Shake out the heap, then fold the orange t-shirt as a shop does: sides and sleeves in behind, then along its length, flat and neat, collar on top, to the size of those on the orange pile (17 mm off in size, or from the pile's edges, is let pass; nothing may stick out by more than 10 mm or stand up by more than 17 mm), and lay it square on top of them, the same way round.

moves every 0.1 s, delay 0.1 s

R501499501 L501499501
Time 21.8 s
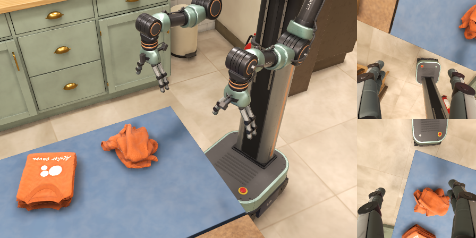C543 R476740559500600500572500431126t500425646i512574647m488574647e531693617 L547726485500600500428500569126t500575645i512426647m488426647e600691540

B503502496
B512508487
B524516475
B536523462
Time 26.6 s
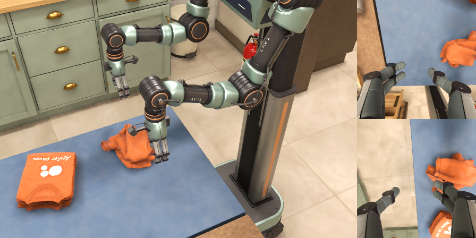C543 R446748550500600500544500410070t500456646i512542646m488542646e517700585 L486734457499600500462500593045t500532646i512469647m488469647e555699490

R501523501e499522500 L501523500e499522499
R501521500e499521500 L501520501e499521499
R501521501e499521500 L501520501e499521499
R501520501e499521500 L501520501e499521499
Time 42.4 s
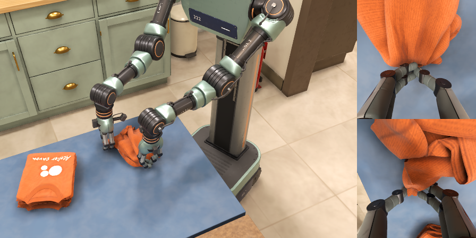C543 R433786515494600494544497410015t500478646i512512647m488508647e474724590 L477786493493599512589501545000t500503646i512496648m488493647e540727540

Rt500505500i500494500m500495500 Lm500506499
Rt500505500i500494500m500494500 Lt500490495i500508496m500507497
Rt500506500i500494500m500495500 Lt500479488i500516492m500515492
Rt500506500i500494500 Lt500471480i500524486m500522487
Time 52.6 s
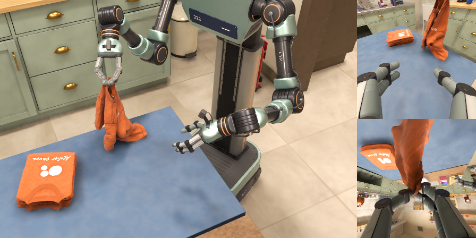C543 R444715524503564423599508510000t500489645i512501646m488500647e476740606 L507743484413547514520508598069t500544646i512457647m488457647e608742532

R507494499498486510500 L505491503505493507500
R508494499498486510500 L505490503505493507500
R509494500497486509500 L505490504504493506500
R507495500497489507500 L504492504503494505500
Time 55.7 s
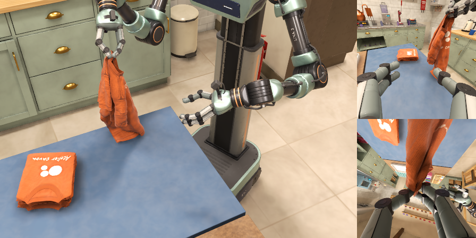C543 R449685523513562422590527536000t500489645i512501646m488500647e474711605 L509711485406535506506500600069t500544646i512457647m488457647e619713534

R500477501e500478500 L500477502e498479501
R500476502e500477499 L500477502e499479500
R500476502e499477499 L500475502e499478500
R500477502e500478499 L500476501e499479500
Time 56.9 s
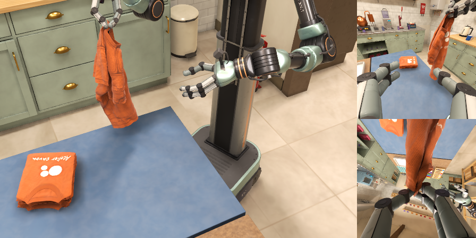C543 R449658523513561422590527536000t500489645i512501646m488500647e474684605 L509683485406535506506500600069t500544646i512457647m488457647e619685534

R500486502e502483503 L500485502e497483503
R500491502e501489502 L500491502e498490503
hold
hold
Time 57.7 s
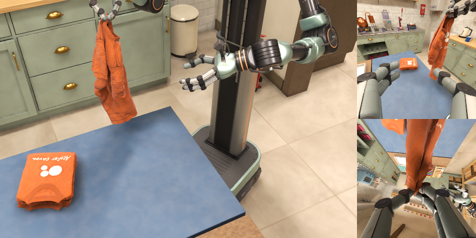C543 R449653523513562422590527536000t500489645i512501646m488500647e474680606 L509679485406535506506500600069t500544646i512457647m488457647e619681535

hold
hold
hold
hold
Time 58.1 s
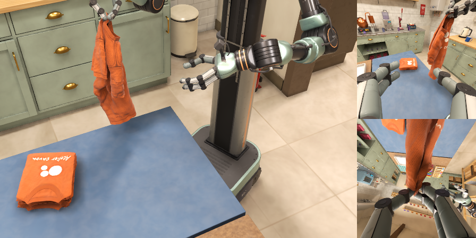C543 R449653523513561422590527536000t500489645i512501646m488500647e474680606 L509678485406535506506500600069t500544646i512457647m488457647e619680535

R496504504
R479531518
R459562534
R469545528
R508483497
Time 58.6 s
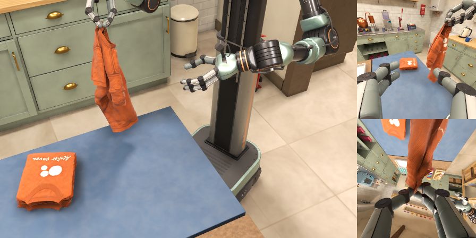C543 R439670531513562423590526536000t500489645i512501646m488500647e465687626 L509679485406535506506500600069t500544646i512457647m488457647e619681535

R536443473
R517480487
R479541518501500501500
R473543525
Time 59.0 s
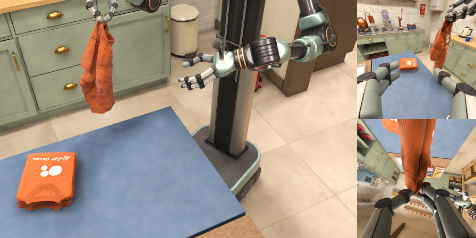C543 R444662527512562422589527536000t500489645i512501646m488500647e467685621 L510679484406534506506499600069t500544646i512457647m488457647e619681535

R504482501 L494496509499500500500
R531444478
R515480490
R480542517
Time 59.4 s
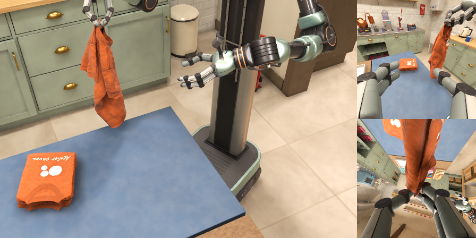C543 R445656527513560421589527536000t500489645i512501646m488500647e471682612 L507678487406535506506501600069t500544646i512457647m488457647e619681535

R475544522
R505485499
R530444478
R513481492
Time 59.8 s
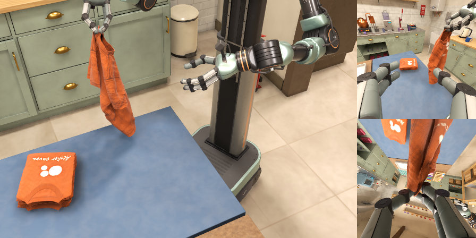C543 R442662528513561422589527536000t500489645i512501646m488500647e471683612 L508678486406535506506500600069t500544646i512457647m488457647e619681535

R478542519
R474543523
R505485499
R535439475
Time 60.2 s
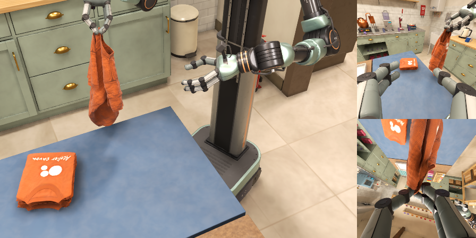C543 R439669531513562422589527536000t500489645i512501646m488500647e467685621 L509678485406534506506500600069t500544646i512457647m488457647e619681535

R536448474
R520478486
hold
hold
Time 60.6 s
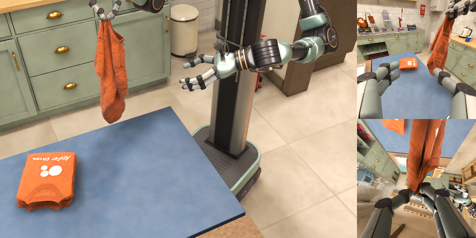C543 R450653522512562422589527536000t500489645i512501646m488500647e475679605 L510679484406534506506500600069t500544646i512457647m488457647e619681535

hold
hold
hold
hold
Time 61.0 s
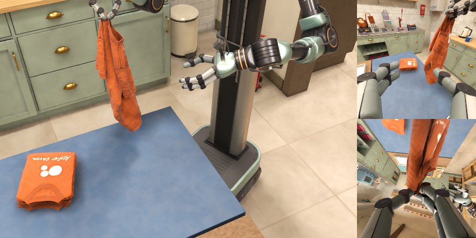C543 R448653524513561422590527536000t500489645i512501646m488500647e474680605 L508678486406534506506500600069t500544646i512457647m488457647e619681535

hold
hold
hold
hold
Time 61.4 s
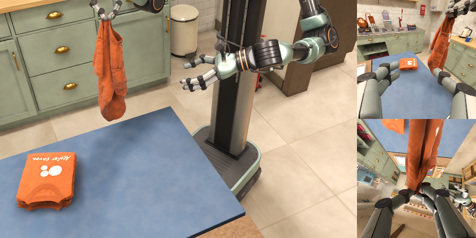C543 R449653523513562422589527536000t500489645i512501646m488500647e474680605 L509678485406534506506500600069t500544646i512457647m488457647e619680535

hold
hold
hold
hold
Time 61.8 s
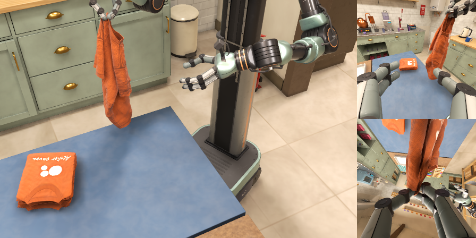C543 R449653523513561422589527536000t500489645i512501646m488500647e474680605 L509678485406534506506500600069t500544646i512457647m488457647e619680535

hold
hold
hold
hold
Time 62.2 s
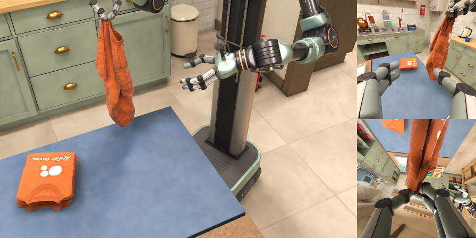C543 R449653523513562422589527536000t500489645i512501646m488500647e474680605 L509678485406534506506500600069t500544646i512457647m488457647e619680535

hold
hold
hold
hold
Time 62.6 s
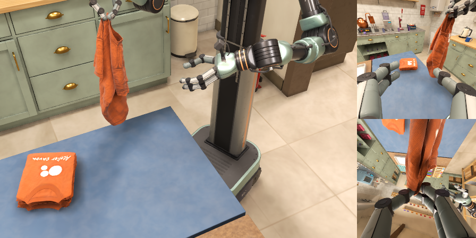C543 R449653523513562422589527536000t500489645i512501646m488500647e474680605 L509678485406534506506500600069t500544646i512457647m488457647e619680535

hold
hold
hold
hold
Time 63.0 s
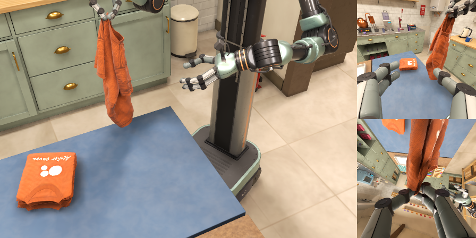C543 R449653523513562422589527536000t500489645i512501646m488500647e474680605 L509678485406534506506500600069t500544646i512457647m488457647e619680535

hold
hold
hold
hold
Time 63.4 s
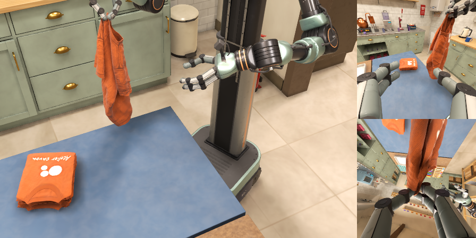C543 R449653523513562422589527536000t500489645i512501646m488500647e474680605 L509678485406534506506500600069t500544646i512457647m488457647e619680535

hold
hold
hold
hold
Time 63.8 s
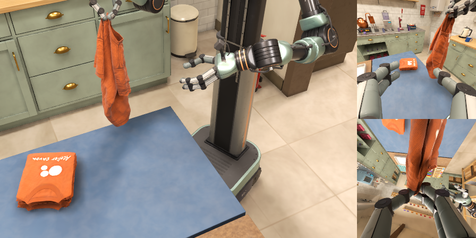C543 R449653523513562422589527536000t500489645i512501646m488500647e474680605 L509678485406534506506500600069t500544646i512457647m488457647e619680535

hold
hold
hold
hold
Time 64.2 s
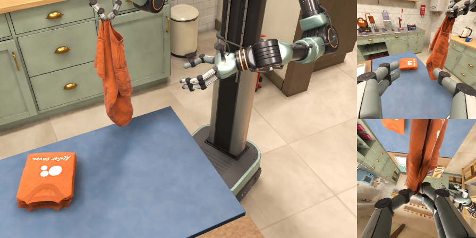C543 R449653523513562422589527536000t500489645i512501646m488500647e474680605 L509678485406534506506500600069t500544646i512457647m488457647e619680535

hold
hold
hold
hold
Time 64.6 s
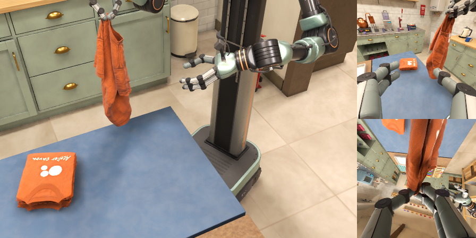C543 R449653523513562422589527536000t500489645i512501646m488500647e474680605 L509678485406534506506500600069t500544646i512457647m488457647e619680535

hold
hold
hold
hold
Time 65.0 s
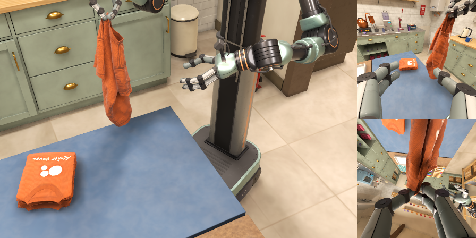C543 R449653523513562422589527536000t500489645i512501646m488500647e474680605 L509678485406534506506500600069t500544646i512457647m488457647e619680535

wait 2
R501500502499499500500 L497501503500502501500
R503500501499497500500 L494504505500504501500
R504501501498495499500 L490508508501507502500
R504501501498494499500 L487510510501509503500
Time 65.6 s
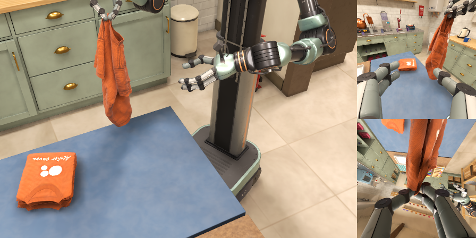C543 R450653523516560422588527539000t500489645i512501646m488500647e474680606 L507680487406533511512500599069t500544646i512457647m488457647e615683536

R505502501497493499500 L486511511501510503500
R506501500497493499500 L485510512501511503500
R507502501497493499500 L486510512501511503500
R507501501497493499500 L486511512501511504500
